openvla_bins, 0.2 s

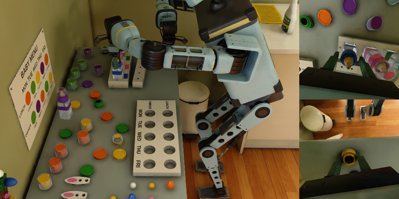R 102 -209 1895, 0 78 63, 16 62 -77, 44. L -161 -182 1703, 1 78 63, 9 -62 78, 62. Base. Camera 1050, 0 -78 -63

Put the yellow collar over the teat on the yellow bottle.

128 124 124 128 128 128 79 128 123 124 128 128 128 143 128 128 128
